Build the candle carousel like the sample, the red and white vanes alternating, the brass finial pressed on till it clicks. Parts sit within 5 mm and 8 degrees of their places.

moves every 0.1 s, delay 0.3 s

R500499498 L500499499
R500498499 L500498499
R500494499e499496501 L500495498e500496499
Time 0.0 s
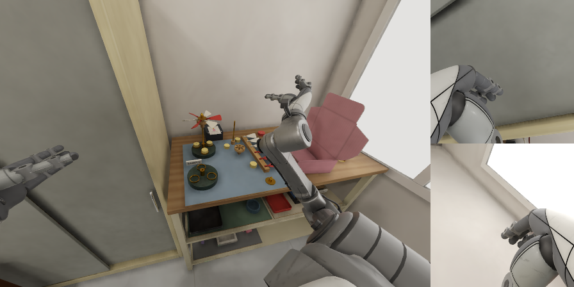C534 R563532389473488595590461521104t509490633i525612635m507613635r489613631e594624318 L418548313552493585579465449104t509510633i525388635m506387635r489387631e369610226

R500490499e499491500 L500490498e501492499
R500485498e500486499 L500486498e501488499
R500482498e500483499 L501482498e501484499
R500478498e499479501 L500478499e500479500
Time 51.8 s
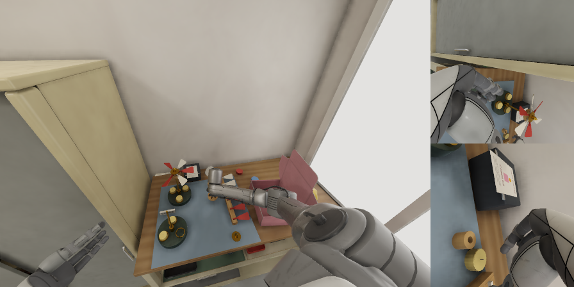C534 R501688425541582539433499574033t513516634i516584635m507547580r489544572e563625333 L420604300542501591550416478104t509510633i525388635m506387635r489387631e399640187

hold
hold
hold
hold
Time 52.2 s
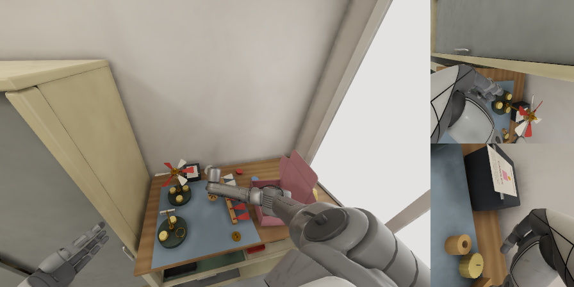C534 R499689428542582539433499574033t513516634i516584635m507547580r489544572e560625334 L420604300542501591550416478104t509510633i525388635m506387635r489387631e399641187

hold
R499498498
hold
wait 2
R500510499
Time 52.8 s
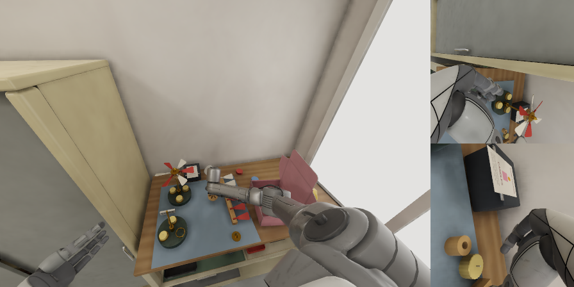C534 R499689428542582539433499574033t513516634i516584635m507547580r489544572e559625334 L420604300542501591550416478104t509510633i525388635m506387635r489387631e399641187

R500521499
R500525499
R500521499
R500512498
hold
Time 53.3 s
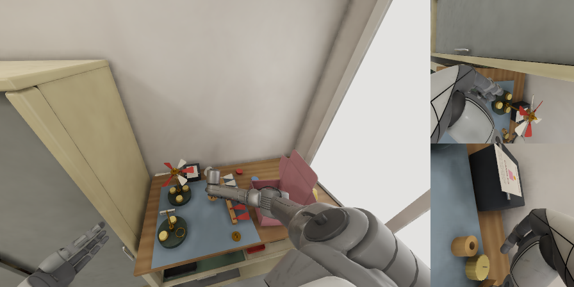C534 R499694428542582539433499574033t513516634i516584635m507547580r489544572e557627333 L420604300542501591550416478104t509510633i525388635m506387635r489387631e399641187

hold
hold
hold
hold
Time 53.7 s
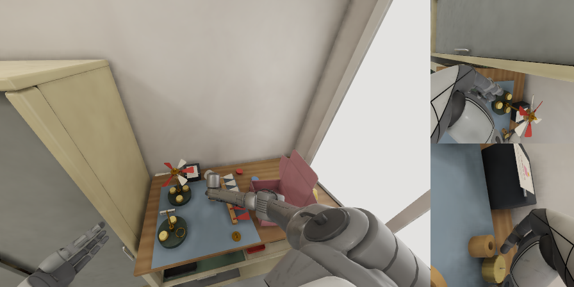C534 R499700428542582539433499574033t513516634i516584635m507547580r489544572e554628331 L420604300542501591550416478104t509510633i525388635m506387635r489387631e399641187

Rt501503500i500497500
Rt501506500i500493500
Rt502509500i500490500
Rt502510500i500493500
Rt501508500i500495500
Rt500498500i500498500
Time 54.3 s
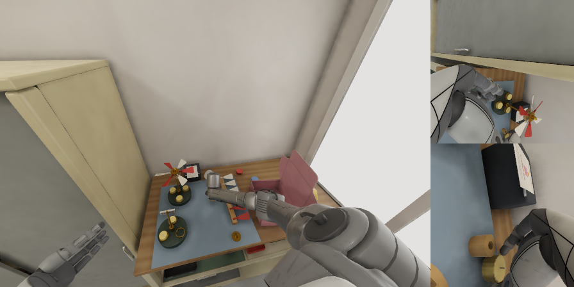C534 R499700428542582539433499574027t514520634i516579635m507547580r489544572e554628331 L420604300542501591550416478104t509510633i525388635m506387635r489387631e399641187

Rt500502499i501492498m500500499r500500498
Rt500508498i501487497m500500496r500500497
Rt501513497i502486496r500500497
Rt501514497i502489497m500500497r500500497
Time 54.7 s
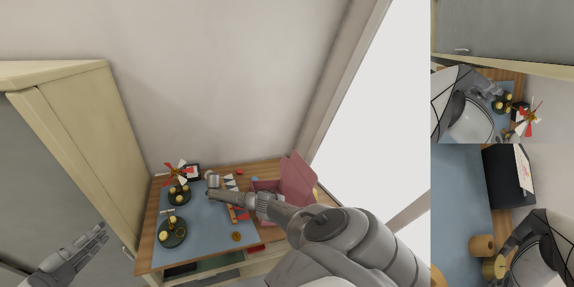C534 R499700428542582539433499574021t514524634i516576636m507547580r489544572e554628331 L420604300542501591550416478104t509510633i525388635m506387635r489387631e399641187

R501497499t501515497i501488497m500500497r500500497
R501493499t501515497m500500497r500500497
R500485498500499500500t501514497i501487497m500500497r500500497
R499476495500498500500t501514497m500500497r500501497e514492506
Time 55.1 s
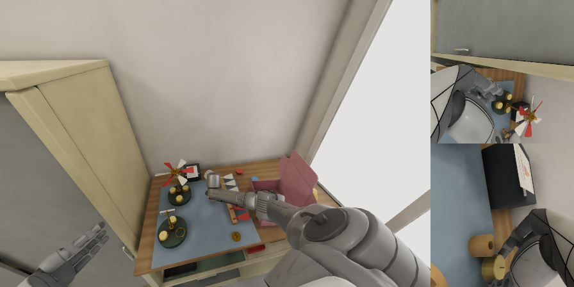C534 R499700428542582539433499574019t514525634i517573635m507547575r489544568e554628331 L420604300542501591550416478104t509510633i525388635m506387635r489387631e399641187

R498470485500494500500t501514497m500500497r500501497e525491505
R495467472500489500500t501514497m500500497r500501497e535491501
R492471461500485500500t501514497m500501497
R490477454500482500500t501514497r500501498
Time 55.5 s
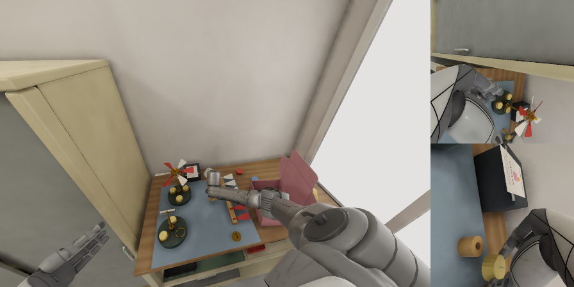C534 R499692426541582541431498572019t514525634i516573635m507547571r489544564e558627332 L420604300542501591550416478104t509510633i525388635m506387635r489387631e399641187

R488486451500481500500t501514497
R486491449499481500500t501514497r500502499
R485495449499481500500t501514497
R484497450499481500500t501514497
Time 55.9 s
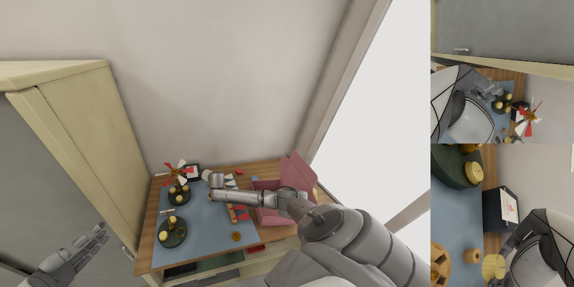C534 R494681410530582549416498555019t514525634i516573635m507548568r489545561e574623331 L420604300542501591550416478104t509510633i525388635m506387635r489387631e399641187

R484499451500481500500t501514497e513495497
R483501451500481500500t501514497e510495498
R482502451499481500500t501514497
R480503451499481500500t501514497
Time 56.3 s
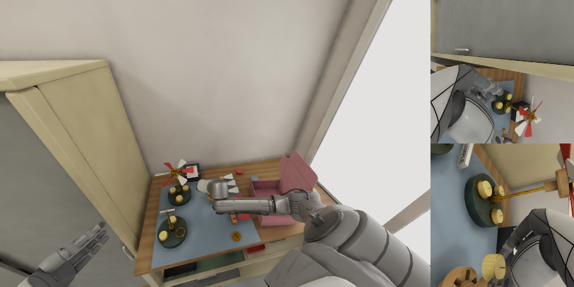C534 R487679389516582556404498529019t514525634i516573635m507548568r489547560e583622328 L420604300542501591550416478104t509510633i525388635m506387635r489387631e399641187

R479504452499481500500t501514497
R478505453500481501500t501514497
R478505455500481501500t500514497
R476506455499481500500t500514497
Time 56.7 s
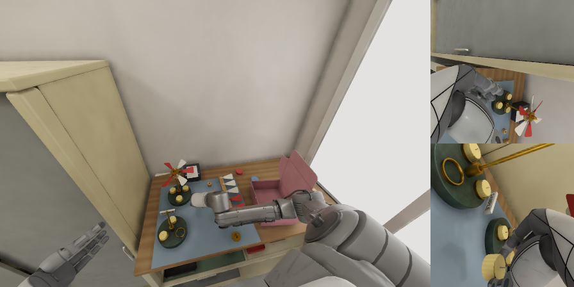C534 R478681369500582558400499502019t514525634i516573635m507548568r489547560e587621326 L420604300542501591550416478104t509510633i525388635m506387635r489387631e399641187

R474507457499482500500t500514497
R472508460499484500500t500514497
R473509468500489500500t500514497
R477508479500494500500t500514497
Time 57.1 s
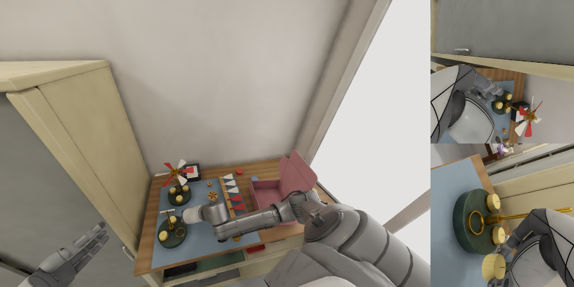C534 R467683350485582556403499475019t514525634i516573635m507548568r489547560e584622327 L420604300542501591550416478104t509510633i525388635m506387635r489387631e399641187

R485505490t500514497
R494502496t500514497
Rt500514497
Rt500514497
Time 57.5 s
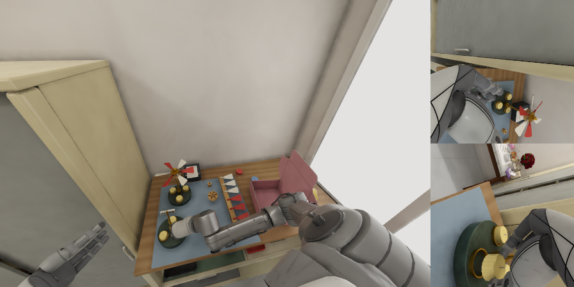C534 R457687339478582553407499462019t514525634i516573635m507548568r489547560e576626328 L420605300542501591550416478104t509510633i525388635m506387635r489387631e399641187

Rt500514497
Rt500514497
Rt500514497
R501499500t500514497
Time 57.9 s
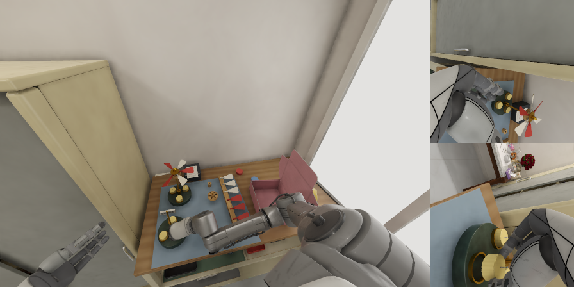C534 R456688339477582553407499462019t514525634i516573635m507548568r489547560e574627327 L420604300542501591550416478104t509510633i525388635m506387635r489387631e399641187

Rt500514497
Rt500514497
Rt500514497
Rt500514497
R501501499t500514497
R501506499t500514497
R501510499499500500500t500514497
R501511499t500514497
R500509499t500514497
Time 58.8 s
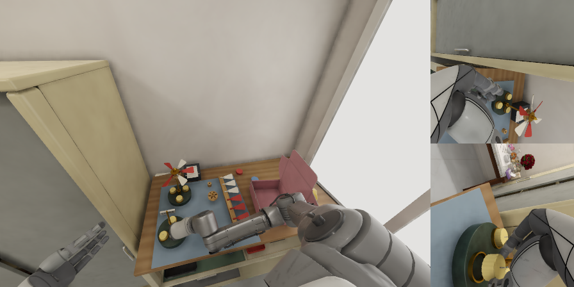C534 R456688339477582553407499462019t514525634i516573635m507548568r489547560e575627327 L420604300542501591550416478104t509510633i525388635m506387635r489387631e399641187

R500505499t500514497
Rt500514497
Rt500514497
Rt500514497
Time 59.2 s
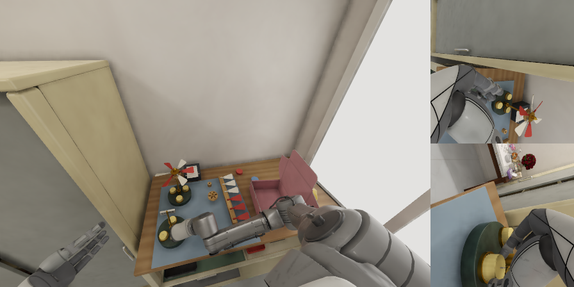C534 R456692339477582552407498462019t514525634i516573635m507548568r489547560e574628326 L420604300542501591550416478104t509510633i525388635m506387635r489387631e399641187

Rt500514497
Rt500514497e501505494
Rt500514497e502512485
Rt500514497e502516479
Rt500514497e501514479
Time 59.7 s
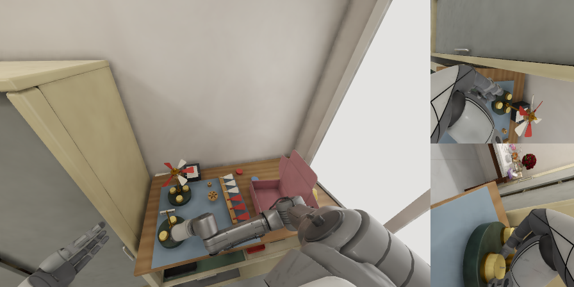C534 R456693339477582552407498462019t514525634i516573635m507548568r489547560e574629325 L420604300542501591550416478104t509510633i525388635m506387635r489387631e399641187

Rt500514497
Rt499514497
Rt499514497
Rt499514497
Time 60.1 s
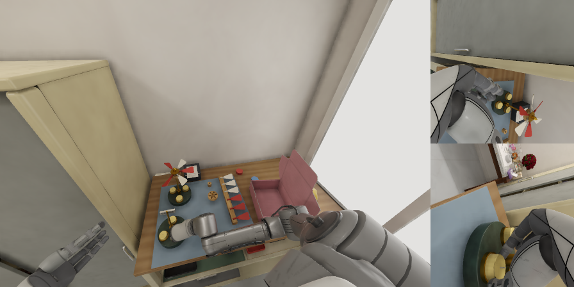C534 R456693339477582552407498462019t514525634i516573635m507548568r489547560e575634318 L420604300542501591550416478104t509510633i525388635m506387635r489387631e399641187

Rt499514497
Rt499509498i501492498
R501499500499500500500t500501500i500499500
R500499500498500499500t500499500i500501500
R500499500498500499500
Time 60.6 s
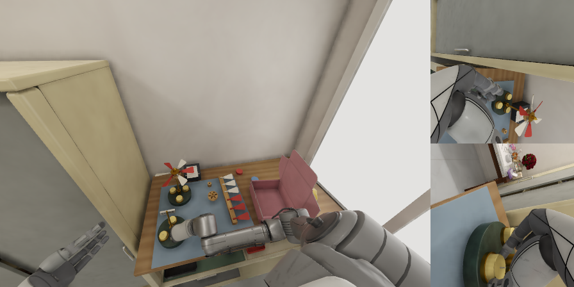C534 R456693339477582552407498462019t514525634i516573635m507548568r489547560e575635317 L420604300542501591550416478104t509510633i525388635m506387635r489387631e399641187

R500499500498500499500t500499500i500501500
R501499499498500499500t500499500
R501496499499500500500t499496500i500504500
R501489499502500501500t499493500i500509500m500499505r500498504
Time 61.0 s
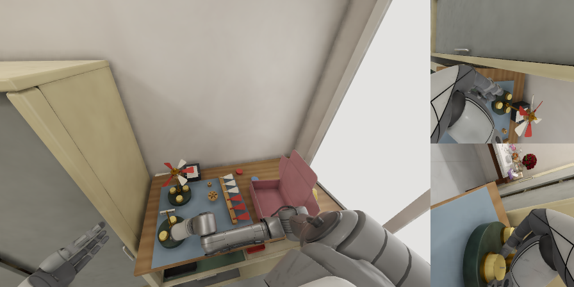C534 R456693339478584550407499462022t514523634i516575635m507548568r489547560e575634319 L420604300542501591550416478104t509510633i525388635m506387635r489387631e399641187

R505483501504500502500t498491500i500511500m500499506r500499505
R514480506503501501500t498490500i500512500m500500506r500499506
R525481514500502500500t498489500i500511500m500500507r500499506
R535484523498503500500t498490500i500511500
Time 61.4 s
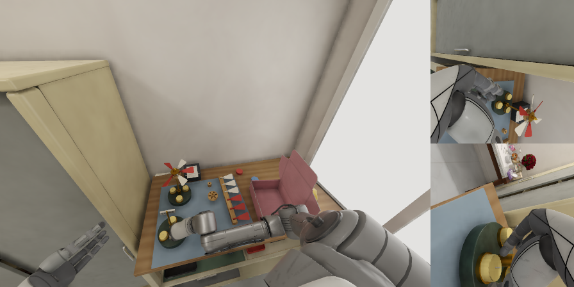C534 R456690339478583551407498462030t513518634i516581635m507547571r489546562e575633320 L420604300542501591550416478104t509510633i525388635m506387635r489387631e399641187

R540489531498504499500t499494500m499500504r500498504
R541492535498504499500
R538494539497505499500m500500501
R535496541497505499500
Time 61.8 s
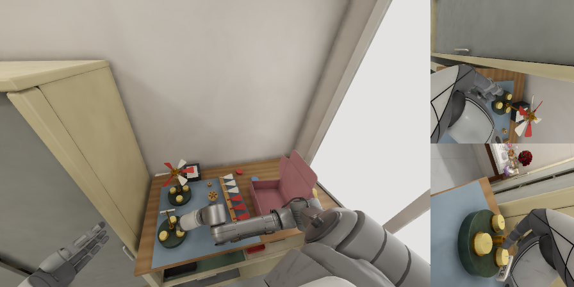C534 R468683346479583551406498466050t511505634i516596636m507547579r489545569e585626322 L420604300542501591550416478104t509510633i525388635m506387635r489387631e399641187

R532497544497505498500
R529498546497504498500
R526499548498504499500
R521500547498504499500
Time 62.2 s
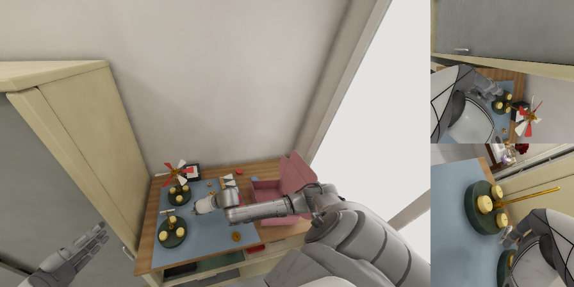C534 R484681363484586549404498472052t511504634i516598635m507547580r489543571e596613328 L420604300542501591550416478104t509510633i525388635m506387635r489387631e399641187

R516502542498504499500
R510504531
R505504519
R502501508
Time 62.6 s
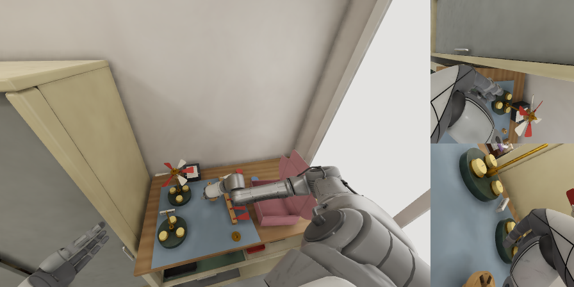C534 R494681383488588546403499478052t511504634i516598635m507547580r489543571e597600336 L420604300542501591550416478104t509510633i525388635m506387635r489387631e399641187

hold
R500499498
hold
hold
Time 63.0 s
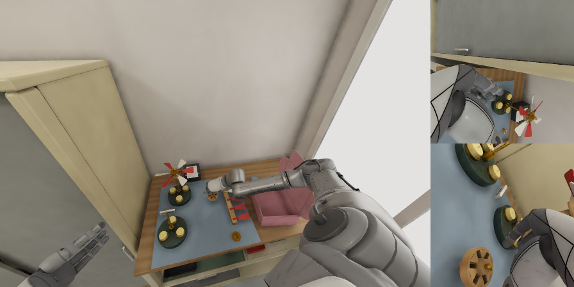C534 R497683391489588546402499479052t511504634i516598635m507547580r489543571e595595340 L420604300542501591550416478104t509510633i525388635m506387635r489387631e399641187

hold
R499499498
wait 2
R500499498
hold
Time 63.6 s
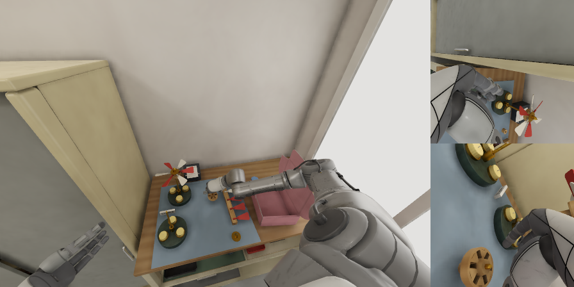C534 R497683391489588546402499479052t511504634i516598635m507547580r489543571e594596340 L420604300542501591550416478104t509510633i525388635m506387635r489387631e399641187

R500500499
R500507499
R500516498
R500520498
R501519499
R500512498
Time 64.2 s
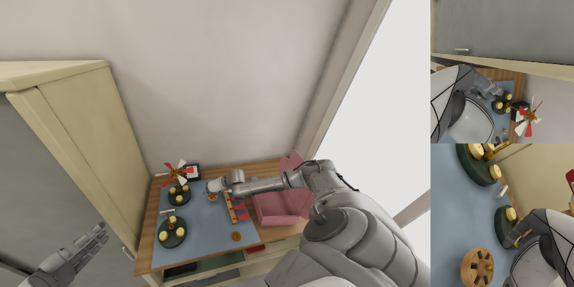C534 R496684391489588546402499479052t511504634i516598635m507547580r489543571e594597340 L420604300542501591550416478104t509510633i525388635m506387635r489387631e399641187

R500504498
hold
hold
hold
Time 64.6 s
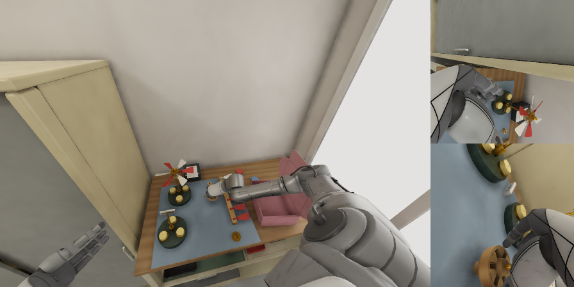C534 R497692390489588546402499479052t511504634i516598635m507547580r489543571e592602339 L420604300542501591550416478104t509510633i525388635m506387635r489387631e399641187

hold
hold
R500498500
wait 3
Rt500501500i500497500
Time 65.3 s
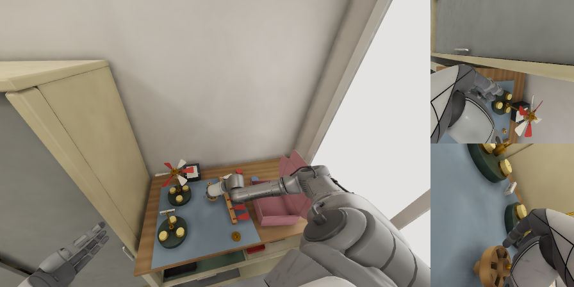C534 R496692391489588546402499479052t511504634i516598635m507547580r489543571e592602339 L420604300542501591550416478104t509510633i525388635m506387635r489387631e399641187

Rt501505500i500494500
Rt501508500i500491500
Rt501510500i500490500
Rt501510500i500495500
Rt500503500i500495500
Rt499500500
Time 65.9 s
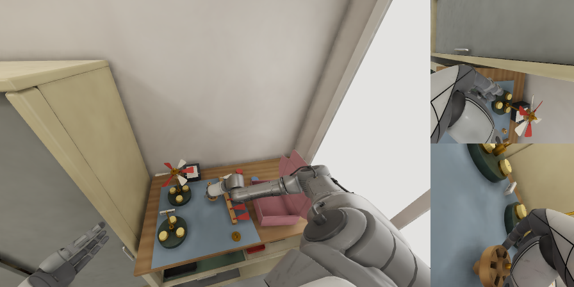C534 R497692391489588546402499479042t512510634i516590635m507547580r489543571e592602339 L420604300542501591550416478104t509510633i525388635m506387635r489387631e399641187

Rt500506499i501490499m500500498r500500498
Rt501514498i502484498m500500496r500500497
Rt501517498i502484498r500500497
R500494498t501519498i502483498m500500497r500500497
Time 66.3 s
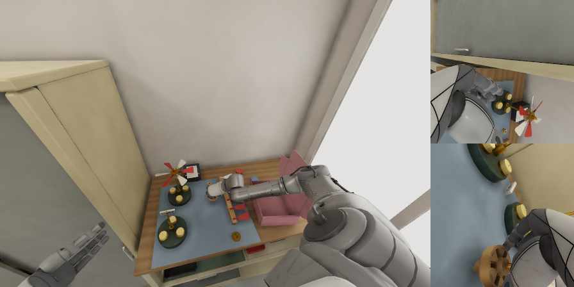C534 R497692391489588546402499479038t512513634i516586636m507547580r489543571e592602339 L420604300542501591550416478104t509510633i525388635m506387635r489387631e399641187

R500481498t501518498i501483497m500500497r500500497
R498468497500501500500t501518498m500500497r500500497
R494457493500504500500t501518498m500500497r500501497
R486454486500506500500t501518498m500500497r500501497
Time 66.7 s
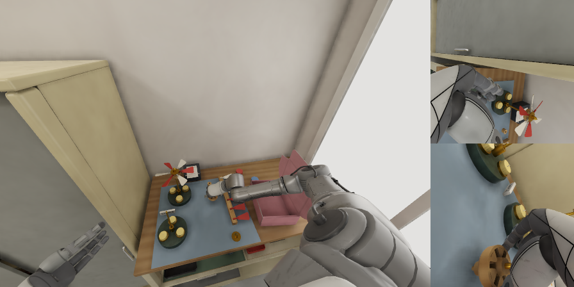C534 R497691390489588546402499479036t513514634i517584636m507547575r489543567e592601339 L420604300542501591550416478104t509510633i525388635m506387635r489387631e399641187

R478456479500508500500t501519498m500500497r500501497
R471459473500510500500t501519498m500500497
R467463470500511500500t501519498m500501497r500501498
R464467468500511500500t501519497
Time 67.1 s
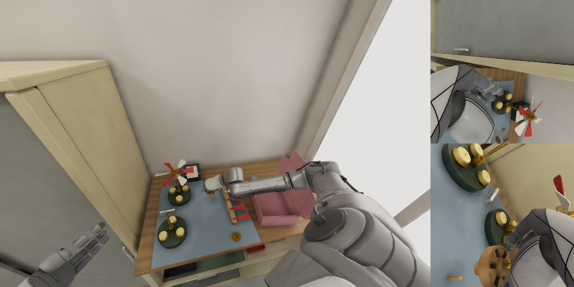C534 R492673387492588547401499485036t512514634i516584635m507547571r489544563e596597339 L420604300542501591550416478104t509510633i525388635m506387635r489387631e399641187

R463470466500511500500t501518497r500502499
R462473465500511500500t501518497
R461475464500511500500t501518498
R461477464500511499500t501518498
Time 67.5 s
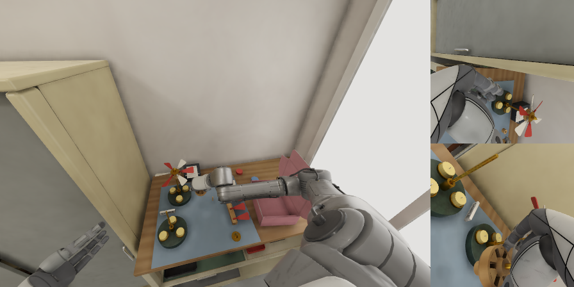C534 R479658374500588547400499501036t513514634i516584635m507548568r489545561e591604337 L420604300542501591550416478104t509510633i525388635m506387635r489387631e399641187

R461478464501511499500t501518498
R461480464501511500500t501518498
R462482464500510500500t501518498e437516497
R466486468500507500500t501518498
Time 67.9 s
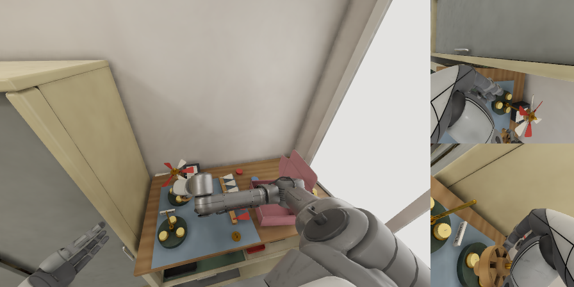C534 R463648360507588546402499518036t513514634i516584635m507548568r489547560e572616338 L420604300542501591550416478104t509510633i525388635m506387635r489387631e399641187

R475493475500504499500t501518498
R485499484t501518498
R494500493t501518498
Rt501518498
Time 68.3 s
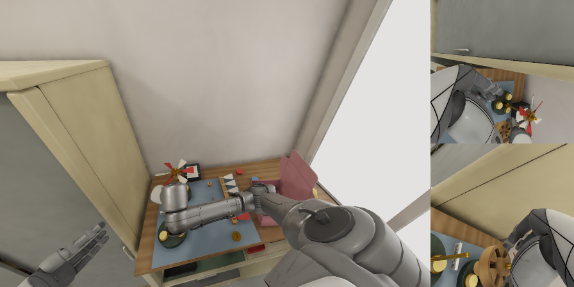C534 R448642346513588545405499530036t513514634i516584635m507548568r489547560e548624337 L420604300542501591550416478104t509510633i525388635m506387635r489387631e400641187

Rt501518498
Rt501518498
Rt501518498
R501499499t501518498
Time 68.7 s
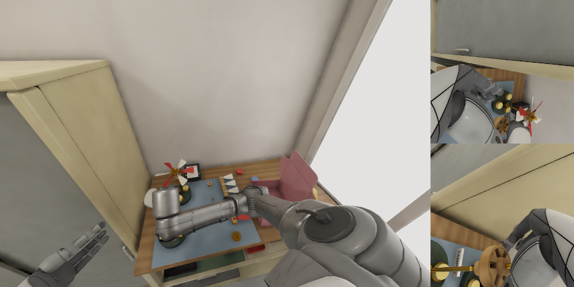C534 R445642343514588545405500531036t513514634i516584635m507548568r489547560e541625335 L420604300542501591550416478104t509510633i525388635m506387635r489387631e399641187

R502499499t501518498
R503500500t501518498
R502500500t501518498
Rt501518498
Rt501518498
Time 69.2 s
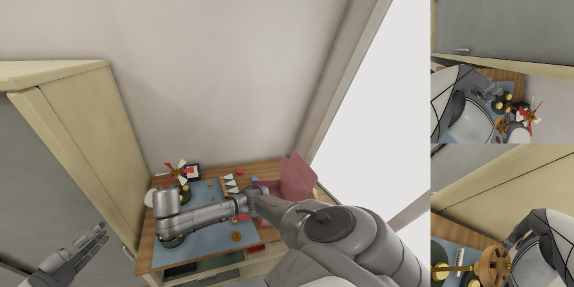C534 R445642343514588545405500531036t513514634i516584635m507548568r489547560e541625335 L420604300542501591550416478104t509510633i525388635m506387635r489387631e399641187

Rt501518498
R501504500500500501500t501518498
R501509500499500502500t501518498
R501512500t501518498
R501512499t501518498
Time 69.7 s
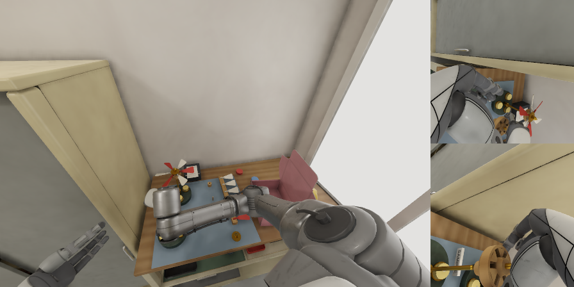C534 R445642344514588545405500531036t513514634i516584635m507548568r489547560e542625335 L420604300542501591550416478104t509510633i525388635m506387635r489387631e399641187

R501514499t501518498
R501515499t501518498
R501510499t501518498
Rt501518498
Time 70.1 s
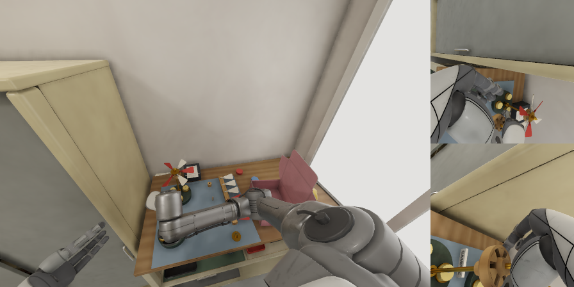C534 R445648344513589544405498531036t513514634i516584635m507548568r489547560e544627334 L420604300542501591550416478104t509510633i525388635m506387635r489387631e399641187

R501500500t501518498
Rt501518498
Rt501518498
R501499499t500515499i501487499
